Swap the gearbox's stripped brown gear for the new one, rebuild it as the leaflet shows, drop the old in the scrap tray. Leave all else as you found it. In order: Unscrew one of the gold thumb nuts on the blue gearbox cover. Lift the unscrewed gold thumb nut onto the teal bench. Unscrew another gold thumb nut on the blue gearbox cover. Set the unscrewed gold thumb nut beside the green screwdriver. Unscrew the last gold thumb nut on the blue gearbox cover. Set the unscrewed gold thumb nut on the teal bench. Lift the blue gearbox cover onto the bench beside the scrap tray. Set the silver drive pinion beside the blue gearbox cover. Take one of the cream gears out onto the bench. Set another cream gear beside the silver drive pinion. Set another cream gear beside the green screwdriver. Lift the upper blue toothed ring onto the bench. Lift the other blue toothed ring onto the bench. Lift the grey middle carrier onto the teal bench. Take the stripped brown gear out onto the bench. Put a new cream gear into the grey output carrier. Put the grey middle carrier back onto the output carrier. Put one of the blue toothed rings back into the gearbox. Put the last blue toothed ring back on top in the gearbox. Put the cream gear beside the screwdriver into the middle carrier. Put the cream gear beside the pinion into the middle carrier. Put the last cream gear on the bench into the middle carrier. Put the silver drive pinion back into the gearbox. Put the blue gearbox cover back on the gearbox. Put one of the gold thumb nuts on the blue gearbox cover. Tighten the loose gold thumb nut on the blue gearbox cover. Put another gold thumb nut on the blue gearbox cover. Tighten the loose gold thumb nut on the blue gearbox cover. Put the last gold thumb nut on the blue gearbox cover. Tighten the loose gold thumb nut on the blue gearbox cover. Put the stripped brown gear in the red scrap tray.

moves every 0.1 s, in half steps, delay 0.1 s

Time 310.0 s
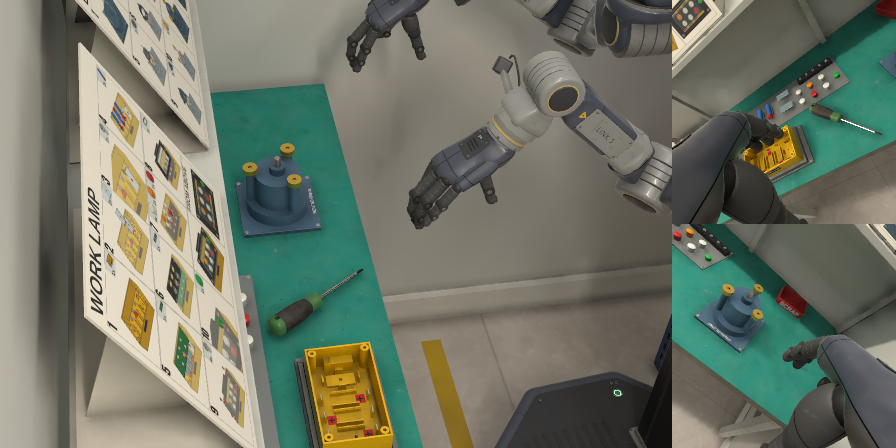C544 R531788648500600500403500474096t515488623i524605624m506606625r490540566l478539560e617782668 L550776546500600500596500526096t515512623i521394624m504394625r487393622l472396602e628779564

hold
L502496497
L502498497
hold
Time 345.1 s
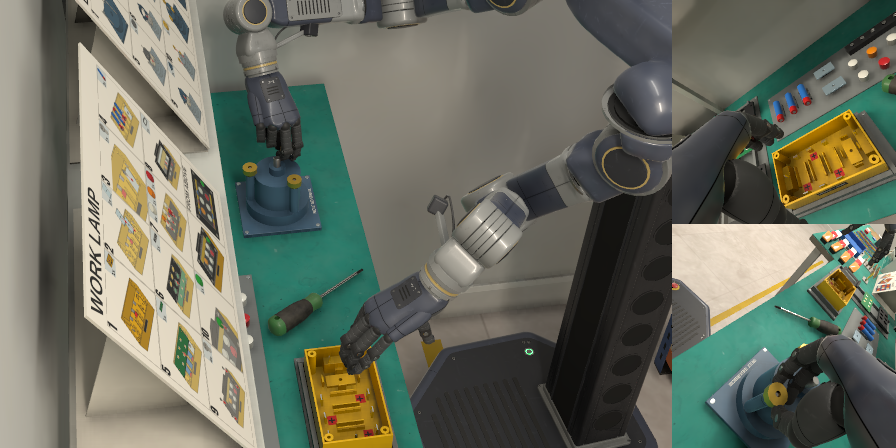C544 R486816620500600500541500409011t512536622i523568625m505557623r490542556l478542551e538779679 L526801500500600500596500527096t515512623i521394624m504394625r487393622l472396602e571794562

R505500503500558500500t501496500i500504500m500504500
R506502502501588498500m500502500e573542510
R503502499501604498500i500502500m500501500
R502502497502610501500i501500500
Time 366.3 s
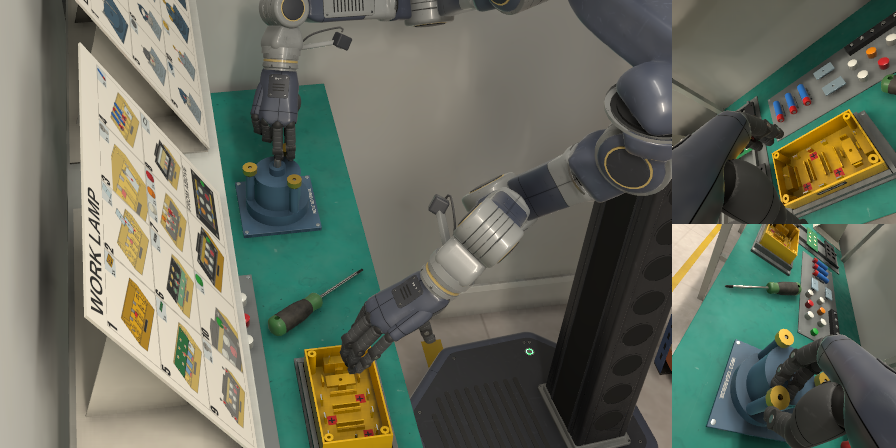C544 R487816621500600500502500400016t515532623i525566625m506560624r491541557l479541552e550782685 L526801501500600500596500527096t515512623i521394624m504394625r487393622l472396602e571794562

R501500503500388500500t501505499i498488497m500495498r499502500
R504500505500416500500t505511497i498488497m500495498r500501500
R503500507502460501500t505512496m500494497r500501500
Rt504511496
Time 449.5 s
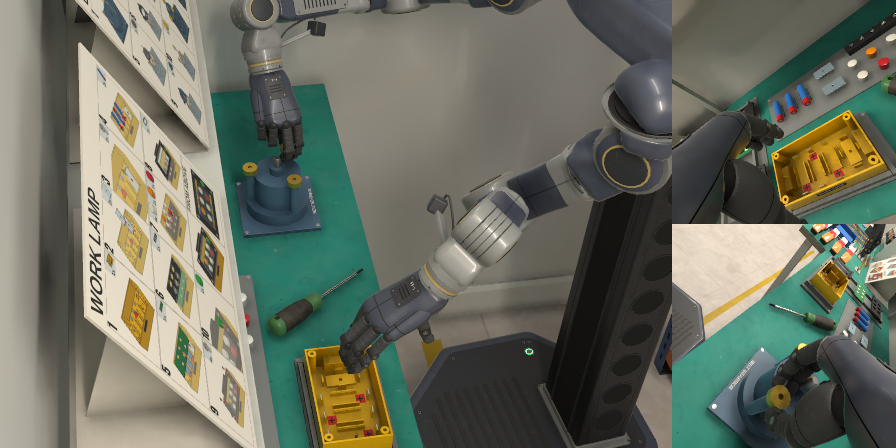C544 R487815621500600500534500406018t518532623i524566625m506564625r490542559l479540553e539774683 L526801501500600500596500527096t515512623i521394624m504394625r487393622l472396602e571794562

R502498501500508500500t498497500i500501500m500502500l500500499
R503498499500516500500t498496500i500502499m500504500
R503500499502530501500t498495500i500503500m500504500
R503500499502558501500t499495500i500503500m500504500
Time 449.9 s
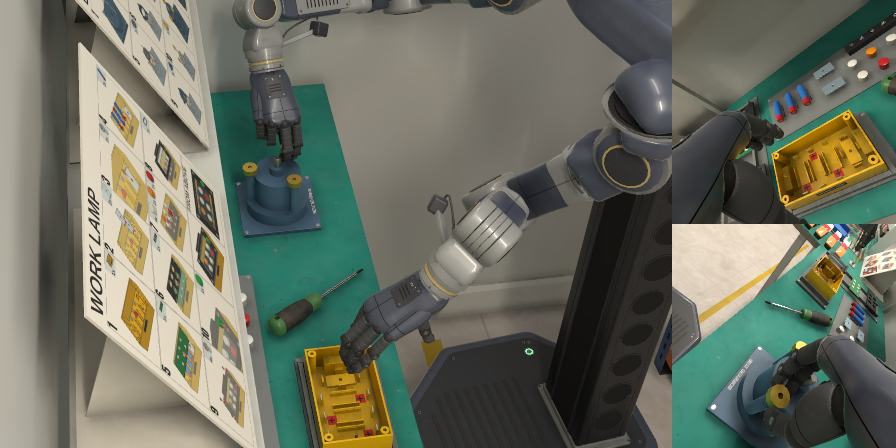C544 R487815621500600500528500404021t517530624i524568626m506566626r490542558l479540553e540775684 L526801501500600500596500527096t515512623i521394624m504394625r487393622l472396602e571794562

R501500498500588500500e571536516
R499502497500604500500i500501500m499503500
R495502497502610501500
R501500496503610499500m499503501
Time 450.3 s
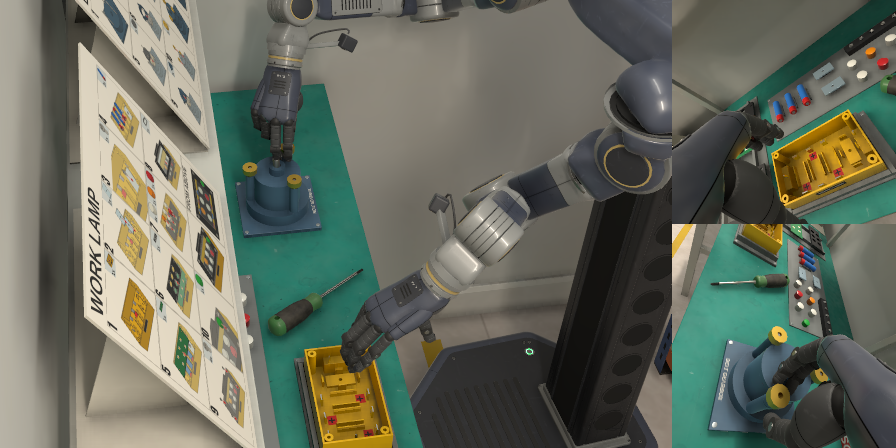C544 R487815621500600500480500402028t516526624i524570626m507567625r490542558l479540553e554783687 L527801501500600500596500527096t515512623i521394624m504394625r487393622l472396602e571795562

R503496495500610500500i500499500r500500502l500500502
R502496497501610503500m501500500
R501498498502610501500t499499501m500499500r500500503
R501498498502610501500l500500502
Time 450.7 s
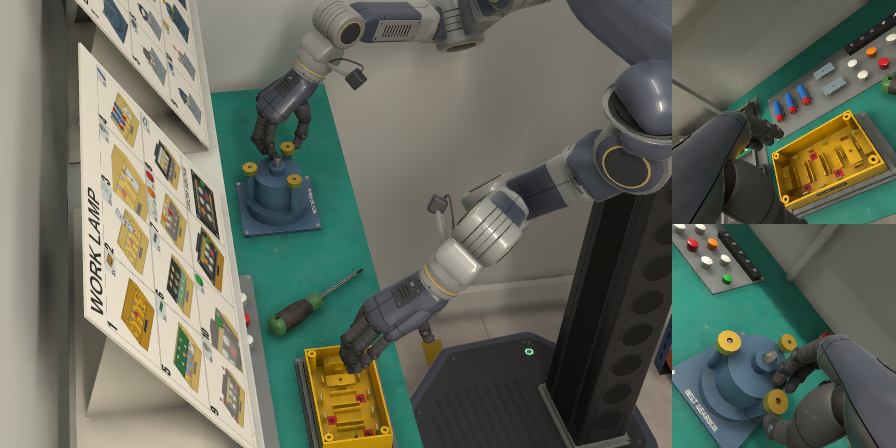C544 R487815621501600500410501457030t516525624i524570626m506571626r490542560l478540554e564793679 L526801501500600500596500527096t515512623i521394624m504394625r487393622l472396602e571794562

R501498498502612501500e453530426
R501500498503612499500t501502500r500499501
R503500499503604499500t501503500l501499501e424500437
R504500498502564501500
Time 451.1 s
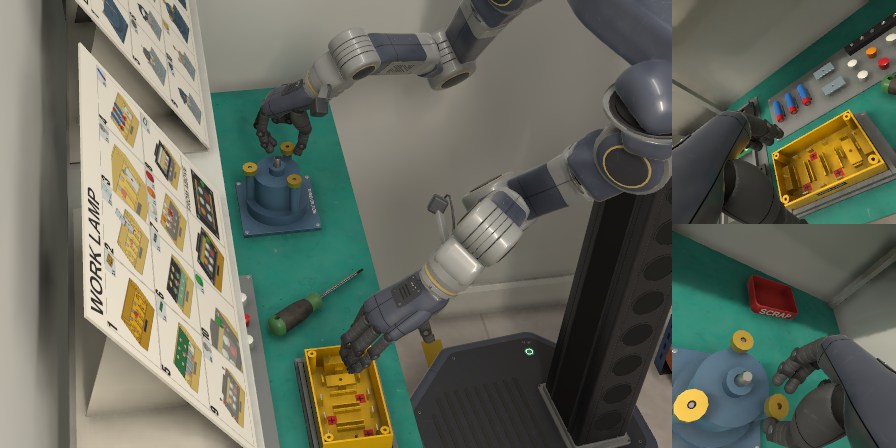C544 R487815621500600499404500528032t515523625i524569626m506570626r490542562l478540556e556801664 L526801501500600500596500527096t515512623i521394624m504394625r487393622l472396602e571794562

R503498499502524501500
Rt501503499
Rt501503499
R503500499501498498500
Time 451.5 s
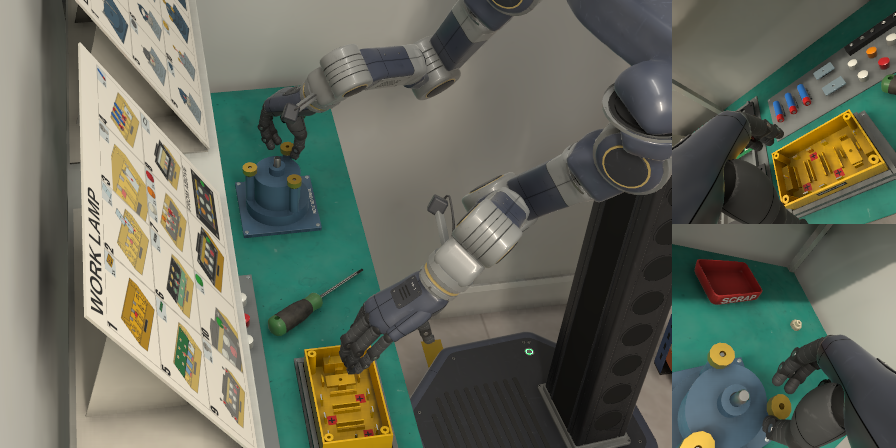C544 R487815621499600500423500563031t516524625i524569626m506570626r491541562l479539557e550800659 L526801500500600500596500527096t515512623i521394624m504394625r487393622l472396602e571794562

Rt501504499
Rt499501500i499494500m500494500r500499504l500500503
Rt499500500
R500498500500496500500i500494499m500494499
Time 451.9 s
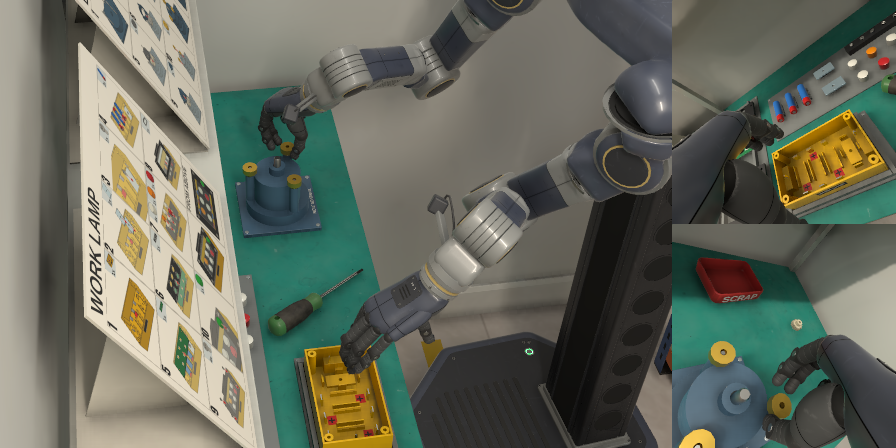C544 R487815620500600500422500563030t516525624i524569626m506570626r491541562l479539557e550800659 L526801500500600500596500527096t515512623i521394624m504394625r487393622l472396602e571794562

R500500500500492500500t500511497i499496498m500496497r499500500l501500500
R503500499500474500500t502528491i498489496m500490494r500500498l500500498
R503498499500446500500t504542481i497483493m499484491r500500497e540504534
R499498504500420500500t505543478i498483493m499484492r500500497l500500497
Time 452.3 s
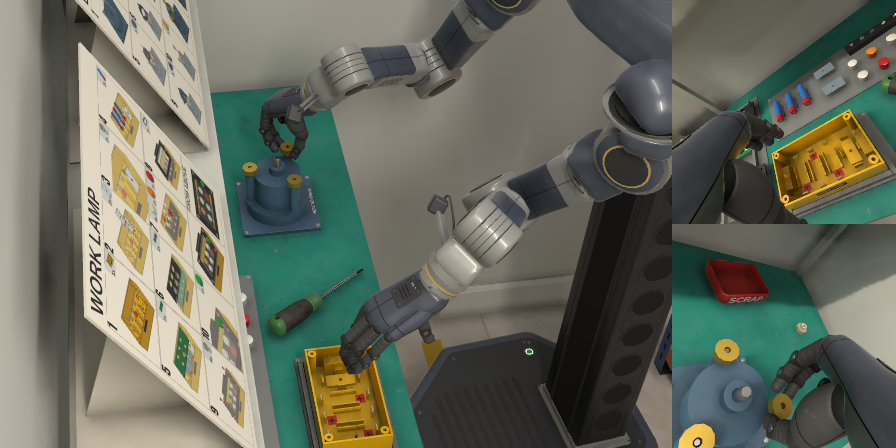C544 R487815620500600500419500558021t516525624i523562624m506562624r490540566l479539559e552800660 L526801500500600500596500527096t515512623i521394624m504394625r487393622l472396602e571794562

R498498506500400500500t504542478i498483493m499483492r500500497e560488561
R498496506499392502500t502541479r500500497l501501498
R497496508499390502500t496534484i498486494m502486494r500500497l501501498e529458579
R497496508499390502500t489523490i499489496m504491496r500500497l501501498e503444579
